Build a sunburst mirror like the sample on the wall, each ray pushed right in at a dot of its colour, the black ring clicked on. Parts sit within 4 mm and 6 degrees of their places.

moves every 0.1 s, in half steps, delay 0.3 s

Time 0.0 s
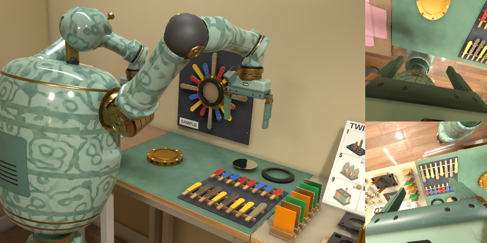C518 R548583520500600500419500559110e502518466 L462603589500600499581500441110e406538636

hold
R498492499 L498492499e495480491
R497478496e501482494 L499476497e487444476
R497460496501500498500e503468490 L497460496501500498500e483420465
R497450496e504458491 L497450496e482418464
R498452499e506456496 L498452499e485428471
R501464503e508462497 L501464503e491444478
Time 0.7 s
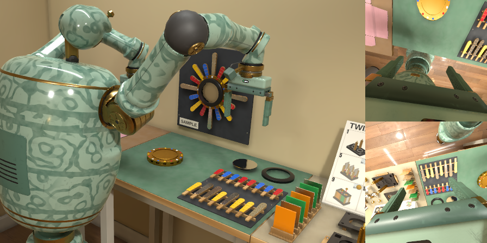C518 R548580520500600500419500559110e501516465 L462600589500600499581500441110e405533634

R503480504499500502500e509478500 L501480503499500502500e496466485
R501494503 L502494501e499486493
L500500500
hold
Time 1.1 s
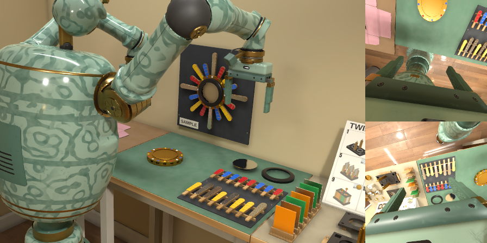C518 R548571520500600500419500559110e502507464 L461591589500600500581500441110e402518627

hold
R499498497 L498498499
B502497500
R500500500 B506490499
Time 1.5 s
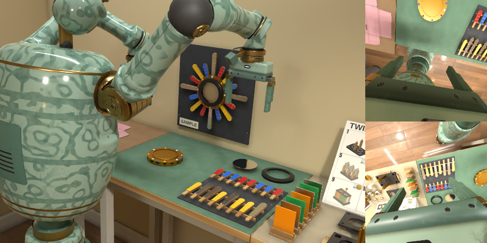C518 R548571520499600500419500559110e503507464 L462591589500600499581500441110e402516626

B512481498
B518472497
B522465496
B525461496
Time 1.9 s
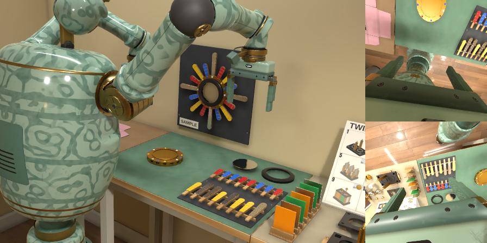C518 R550571520500600500419500559110e505507464 L464591589500600499581500441110e404516626

B526459495
B526459495
B524461496
B522466497
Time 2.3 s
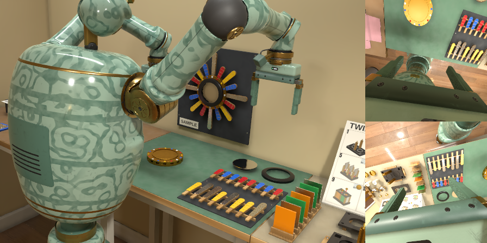C518 R569571517500600500420500560110e521507462 L483591587500600500580500440110e421516625

B517474497
B511484498
B504493499
hold
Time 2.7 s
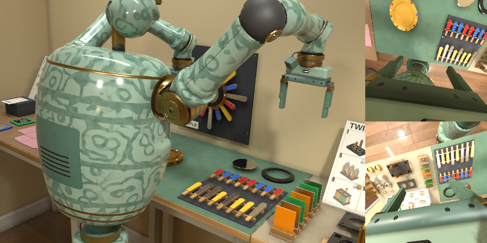C518 R587572514499600500421499561110e539507459 L503591585499600500579500439110e442516624

hold
hold
hold
hold
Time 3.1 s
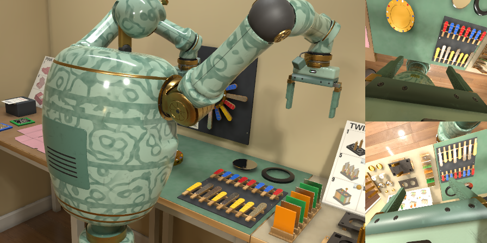C518 R590571513499600500421500561110e544507459 L505591584500600500579500439110e447516623

hold
E502500
E519503
E547508
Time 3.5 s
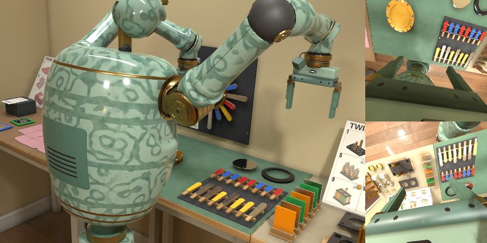C518 R590571513499600500421500561110e544507459 L506591584500600500579500439110e447516623

E575513
E587515
E577513
E550509
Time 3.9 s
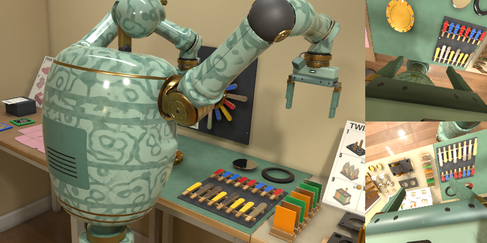C518 R590571513499600500421500561110e544507459 L506591584500600500579500439110e447516623

hold
hold
hold
hold
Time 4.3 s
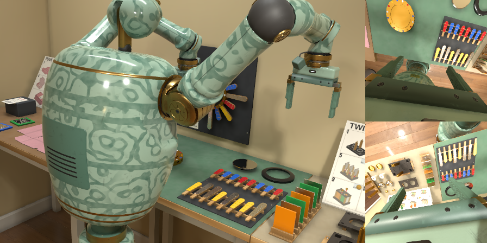C518 R590571513499600500421500561110e544507459 L506591584500600500579500439110e447516623

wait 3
R499504496501496501500
R496514490501486504500
R492526483504474507500
R487540479505462512500
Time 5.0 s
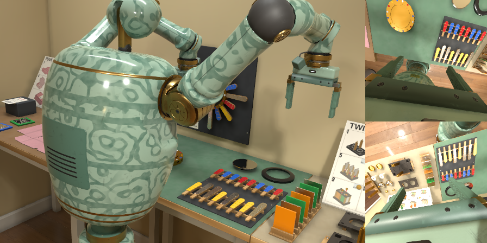C518 R590571513499600500421500561110e544507459 L506591584500600500579500439110e447516623

R481552479508448515500
R477564486512434516500
R469574498515420516500e548602460
R464580514519404515500e557616473
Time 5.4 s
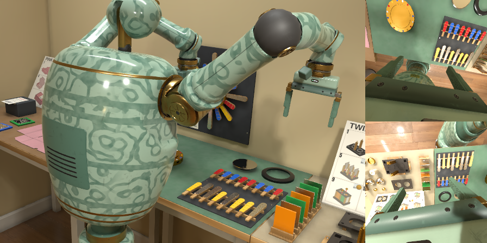C518 R588578510493600502410492542110e547513453 L505591584500600500579500439110e447516623

R459578532522392513500e560620492
R453574550524382508500e563620513
R450566567525376501500e565614536
R449552578527372497500e565602557
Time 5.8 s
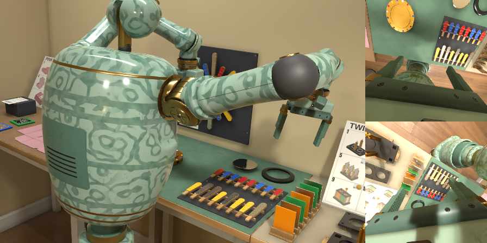C518 R582594511478597506404480480110e556533445 L506591584500600500579500439110e447516623

R450538585526370493500e562590576
R451526587523370487500e559572590
R456512583522378483500e547550598
R460500579520386480500e539530594
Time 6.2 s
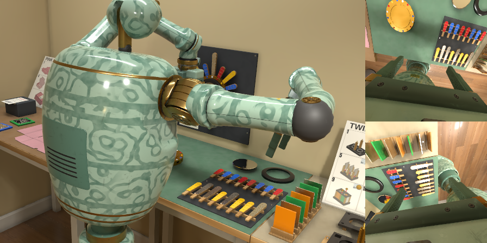C518 R571607525474597501459490409110e569557452 L506591584500600500579500439110e447516623

R465496569514400480500e530518588
R470492559511416479500e523508576
R476490545509436484500e514502557
R483490532506454486500e507498544
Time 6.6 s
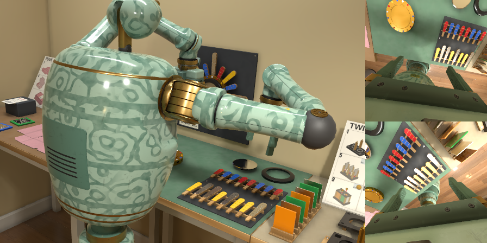C518 R563609543487599498544503410110e580569471 L506591584500600500579500439110e447516623

R491494516503474492500
R497498505
R499500501500498500500
hold
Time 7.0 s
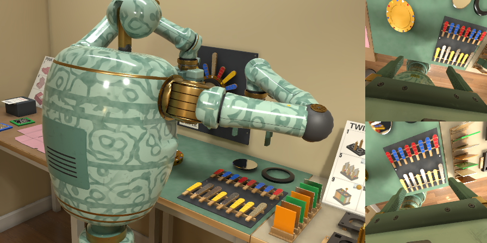C518 R559608552500600500578500437110e584569485 L506591584500600500579500439110e447516623

hold
hold
hold
R499498499
hold
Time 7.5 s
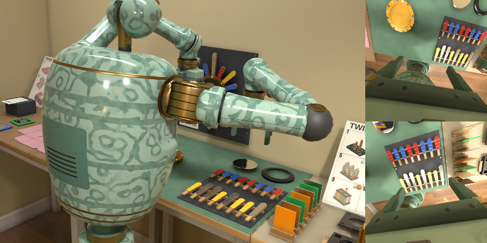C518 R558608552500600500579500439110e584569487 L506591584500600500579500439110e447516623

R499498499
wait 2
L489500518500496500460
L478502536500492500460
L465508560500486500463
L458516576500482500500
L451526587500478500500
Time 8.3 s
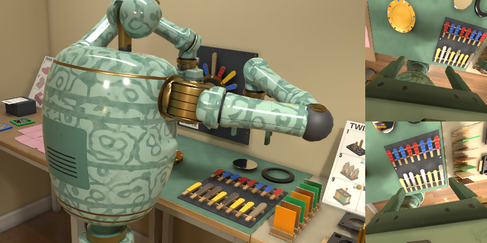C518 R558608552500600500579500439110e584569486 L504591587499600500580500441090e446516624

L447538593500478500500
L445550595501478501500
L445560595501478501500
L447572593503476500500
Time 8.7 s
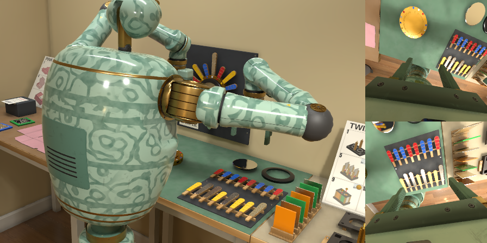C518 R558607552500600500579500439110e584569486 L496595603500600499588499452068e434519632

L447580593501476499500
L451584587500480500500
L458580576501482501500
L467566559503486500500
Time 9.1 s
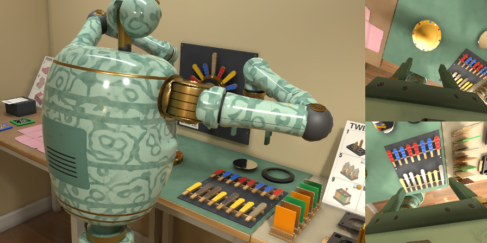C518 R558607552500600500579500439110e584569486 L485609623500600500594500467068e421527641

L477546540503490500500
L488524519
L497508505
L500500500
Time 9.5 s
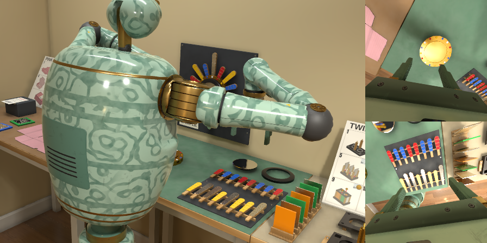C518 R558607552500600500579500439110e584569486 L477624638500600500598500478068e411539646

hold
hold
hold
hold
hold
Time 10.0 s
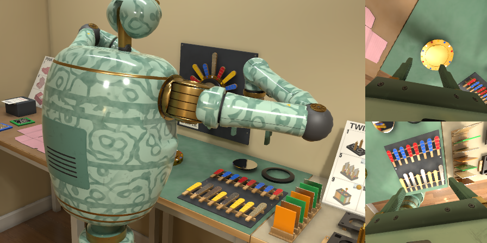C518 R558607552500600500579500439110e584569486 L476626639500600500598500480068e410541647

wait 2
L500498497
hold
L500498500
hold
R497502500500500500460 L501502499
R482516500497500503460 L507518493
R464534502494500505460 L519540488500502500500
R447554507493500507460 L529564485500504500500
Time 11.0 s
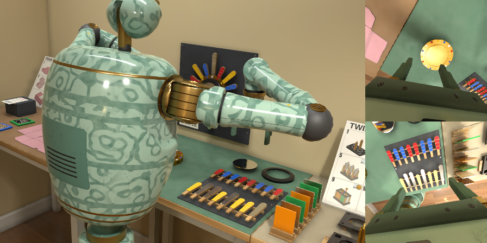C518 R558607552500600500579500439110e584569486 L477626639500600500598500480068e410541647

R436566509493500507460 L536580481500506500500
R427572509493500507483 L542586478500506500500
R424574509493500507500 L541582477
R424576509493500507500 L532566482501504499500
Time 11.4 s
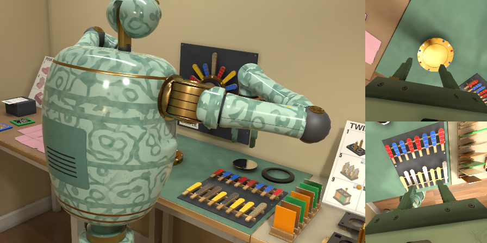C518 R552614553497600496579500439041e584573491 L480634637500600500598500478068e416545648

R423576510491500508500 L519544488
R423574510491498508500 L509520495
R424572509493498507500 L503506497
R429568507493500507500
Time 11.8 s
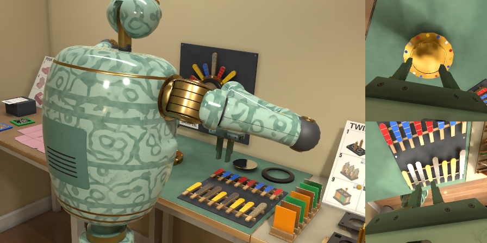C518 R536630555493599490579500439024e582584502 L488651632499600500597501475068e429556648

R437560508494500508500
R452548506495500507500
R466534504496500504500
R482516500
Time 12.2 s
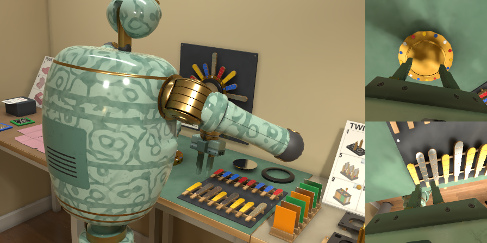C518 R521646557488598483580499440024e576596512 L489653632500600500597500475068e431558647

R493504501
hold
hold
hold
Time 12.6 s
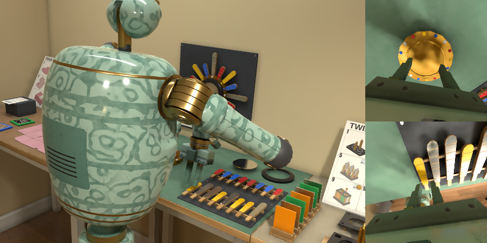C518 R513653558485597480580500440024e571603517 L489653632500600500597500475068e431558647

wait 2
R497508497499500501500 L499512499500502500504
R495518497499498501500e490520495 L497524500500502500508
R496520498 L497526500
R499516501 L500516500
R501514501 L500508500
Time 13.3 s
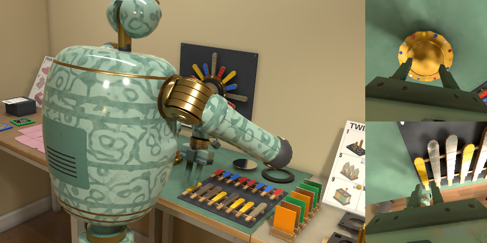C518 R513654558484597480580500440024e571603516 L489654632500600500597500474072e431559647

R501516501 L499504499500500500503
R504512507 L499502499
R508506512
R508500509 L500502500
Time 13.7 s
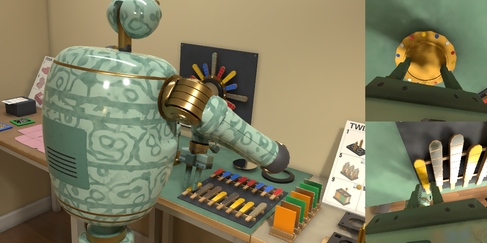C518 R513658558484596479580500440024e570607515 L489658632500600500596500474076e431561647

L500504500
hold
R500500500
R500500500500500500476 L500504500500498500503
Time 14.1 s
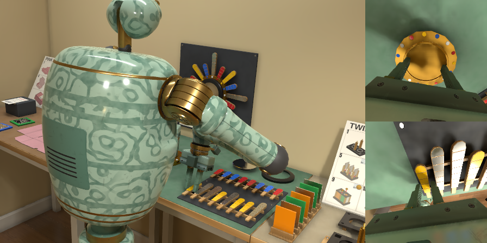C518 R514660560484596479580500440024e569607516 L489658632500600500596500474079e431562648

hold
L500504500501500501500
hold
L501504499501500501507
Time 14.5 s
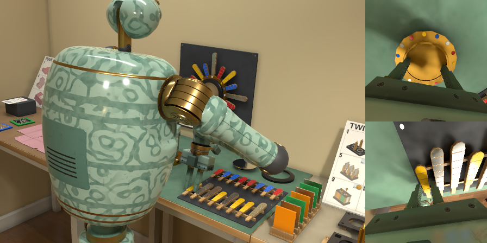C518 R514659560484597479580500440018e569607516 L489658632501600500597499474081e431562648

L501504499
R500500500
hold
hold
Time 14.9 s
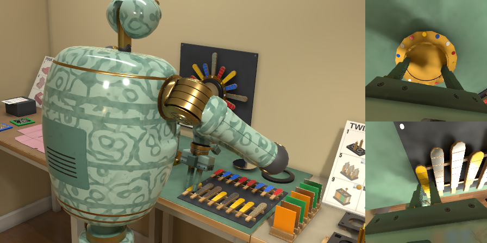C518 R514659560484597479580500440017e569607516 L489658632500600500597500474081e431562648

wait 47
R500498500 L500504497500500500500
R500484500 L496504493500504500500
R500470503500502500500 L492502485500510500500
R500468524500516500500 L487502479500514500500
R501474550500530500500 L487502482500512500500
R504482577499538501500 L491502490
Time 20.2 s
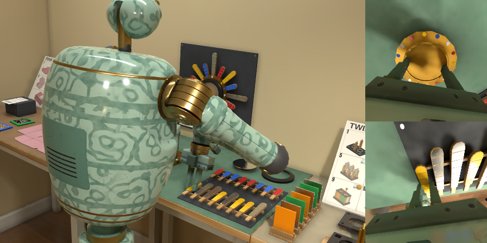C518 R514658560484597479580500440017e569607516 L489658632500600500596500473081e431562648

R506488597500540500500
R508494608500540500500e473500557
R508498611501540499500
R508500614503540500500
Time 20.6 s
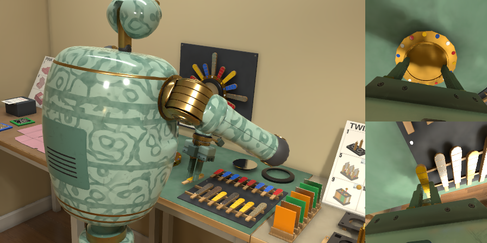C518 R515653569481596482568500427017e570603522 L487658629501600500594499466081e430561648

R508500614503540500500
R509498612501540499500
R509500612501540499500
R508510605501540499500
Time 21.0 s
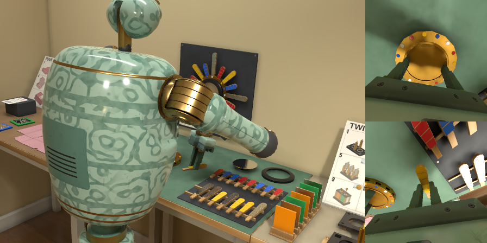C518 R517653592476596487545499411017e564602535 L487658629501600500594499466081e430561648

R508520592503540500500
R506524573503540497500
R505522554503536497500
R503512530501524499500
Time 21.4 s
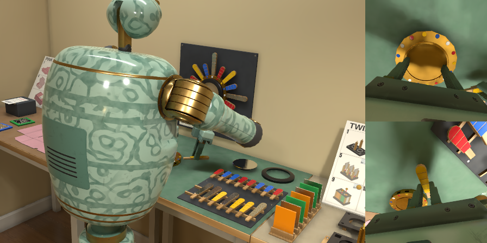C518 R519653615474596494518498402017e554599549 L487658629501600500594499466081e430561648

hold
R500500500
hold
hold
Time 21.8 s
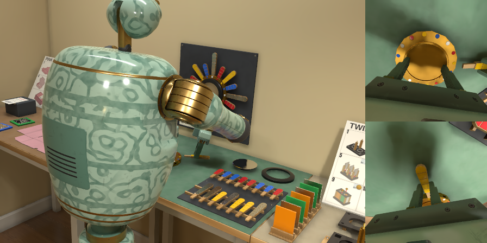C518 R520657627474596501493499400017e547599555 L487658629501600500594499467081e430561648

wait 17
R494512503501498499500
R488524505
R487520504501498499500
R490508501
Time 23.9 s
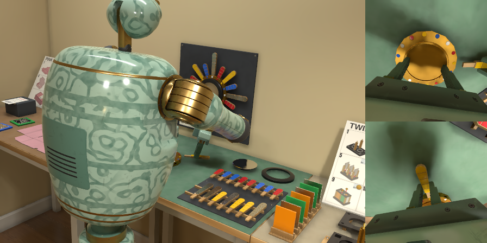C518 R520658627474597501493499400017e547599555 L487658629501600500594499467081e430561648

R489500499
R484498501
R477498502
R473500500
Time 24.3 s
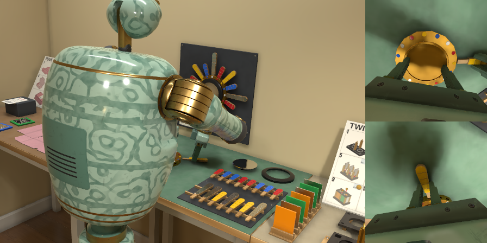C518 R518661628474597502494500400017e545601556 L487658629501600500594499467081e430561648

R473500500
R476498500
R482498500
R489498499
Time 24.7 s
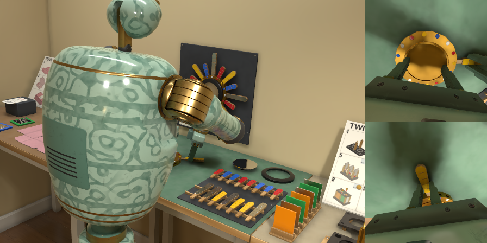C518 R514661628475597502494500400017e543601557 L487658629501600500594499467081e430561648

R494500500
hold
hold
hold
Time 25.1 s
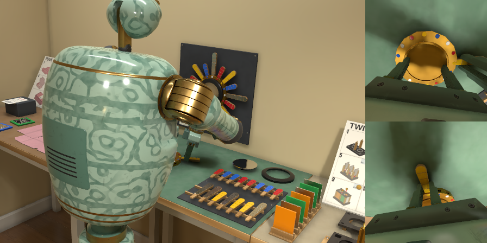C518 R510661628475597502494500400017e542601557 L487658629501600500594499467081e430561648

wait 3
R497500500499500501510
R497500500499500501506
hold
hold
R499498499
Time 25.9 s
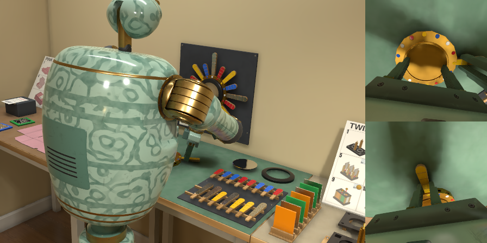C518 R510661628474597501494500400027e541601558 L487658629501600500594499467081e430561648

R501486499
R503470497
R512462489501488499500
R521466476501472499500 L499500499
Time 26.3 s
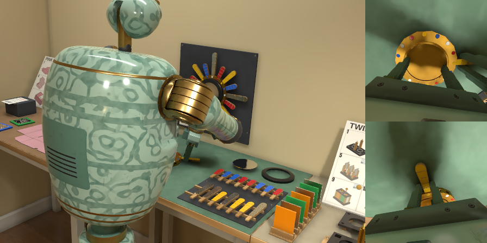C518 R510661628474597501494500400023e541601558 L487658629501600500594499467081e430561648

R531474459500462500500 L499500499500506500500
R538484450499462501500 L499500499500510500500
R544492444499462501500 L499500499500514500500
R546498440500462500500 L499500499500516500500
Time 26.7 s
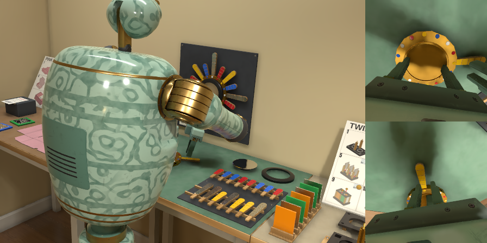C518 R513654625475597499507501400023e545599556 L487658629501600500594499466081e430561648

R547498439500460500500 L499500499500518500500
R547500439500460500500 L500500500501518501500
R549500440499462499500 L499500501501516501500
R549502440497462500500 L497500500501516501500
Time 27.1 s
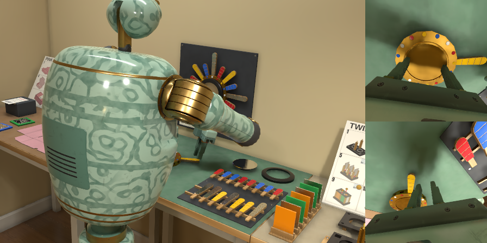C518 R522653613476597492534501406023e554599549 L487658628501600500591499458081e430562648

R544504444497462500500 L496500498501516501500
R540508448500462500500 L499500499501516501500
R533508459500462500500 L500500500501516501500
R526508469500462500500 L500500500501516501500
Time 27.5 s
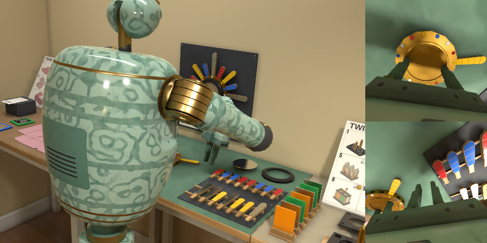C518 R532653601479597485559500419023e562600540 L487658628501600500585499448081e429562648

R514504482499474499500 L497500500501516501500
L497500500501516501500
L500500500501514501500
L500500500501512501500
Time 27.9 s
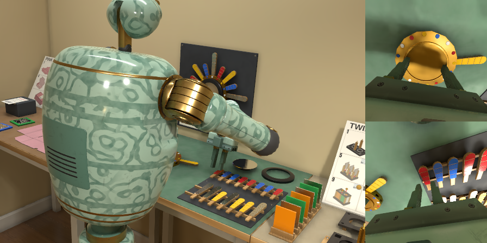C518 R538654593483597480578501438023e566601534 L487658628501600499579499439081e429563648

hold
hold
hold
hold
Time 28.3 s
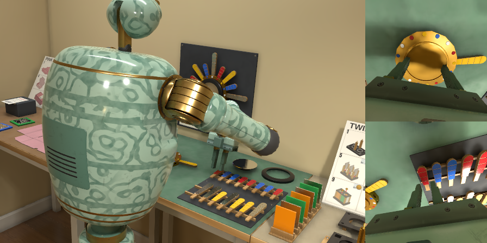C518 R539655593484597480579500439023e566600534 L487658629501600499574499432081e429563648

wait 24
R500510500500498500500
R500520500500496500500
R500522503
R501518504
R504512507
R509506510
